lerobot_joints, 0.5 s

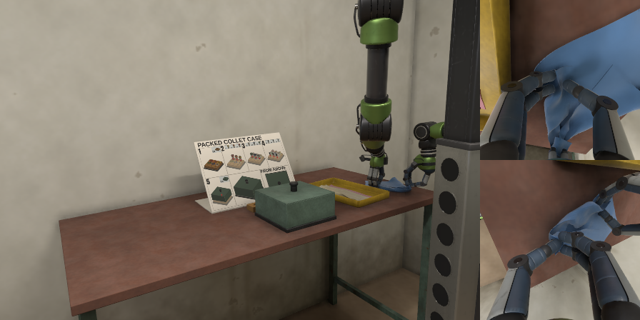R joints -18 -20 107 -1 -95 -5, 366 -125 46, 48 20 -85, 79 32 52, 0, tips 0 -6 142, 12 6 144, -12 6 144. L joints -30 7 74 23 -48 140, 486 -42 16, 2 2 -100, 52 -86 -1, 10, tips 0 13 142, 12 -15 145, -12 -15 145. Torso joints 804. Base. Camera -914 836 474, 96 -18 -20, -19 -98 -4
{"right_j1.pos": -17.6, "right_j2.pos": -20.3, "right_j3.pos": 107.1, "right_j4.pos": -0.5, "right_j5.pos": -95.4, "right_j6.pos": -4.7, "right_grip.pos": 0, "right_thumb_x.pos": 0.0, "right_thumb_y.pos": -6.3, "right_thumb_z.pos": 142.4, "right_index_x.pos": 11.5, "right_index_y.pos": 6.1, "right_index_z.pos": 144.4, "right_middle_x.pos": -11.5, "right_middle_y.pos": 6.1, "right_middle_z.pos": 143.9, "left_j1.pos": -29.7, "left_j2.pos": 7.5, "left_j3.pos": 73.9, "left_j4.pos": 23.1, "left_j5.pos": -47.7, "left_j6.pos": 139.8, "left_grip.pos": 8, "left_thumb_x.pos": 0.0, "left_thumb_y.pos": 12.8, "left_thumb_z.pos": 142.3, "left_index_x.pos": 11.5, "left_index_y.pos": -14.6, "left_index_z.pos": 144.7, "left_middle_x.pos": -11.5, "left_middle_y.pos": -14.6, "left_middle_z.pos": 144.7, "t1.pos": 804.0, "forward.pos": 0.0, "left.pos": 0.0, "turn_left.pos": 0.0}

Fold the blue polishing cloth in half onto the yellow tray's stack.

{"right_j1.pos": -17.5, "right_j2.pos": -20.2, "right_j3.pos": 107.0, "right_j4.pos": -0.5, "right_j5.pos": -95.4, "right_j6.pos": -4.8, "right_grip.pos": 0, "right_thumb_x.pos": 0.0, "right_thumb_y.pos": 5.6, "right_thumb_z.pos": 136.8, "right_index_x.pos": 11.5, "right_index_y.pos": -3.0, "right_index_z.pos": 140.0, "right_middle_x.pos": -11.5, "right_middle_y.pos": -2.9, "right_middle_z.pos": 140.2, "left_j1.pos": -30.0, "left_j2.pos": 8.4, "left_j3.pos": 72.4, "left_j4.pos": 23.2, "left_j5.pos": -46.9, "left_j6.pos": 139.8, "left_grip.pos": 1, "left_thumb_x.pos": 0.0, "left_thumb_y.pos": 8.7, "left_thumb_z.pos": 142.4, "left_index_x.pos": 11.5, "left_index_y.pos": -9.8, "left_index_z.pos": 144.8, "left_middle_x.pos": -11.5, "left_middle_y.pos": -10.0, "left_middle_z.pos": 144.8, "t1.pos": 804.0, "forward.pos": 0.0, "left.pos": 0.0, "turn_left.pos": 0.0}
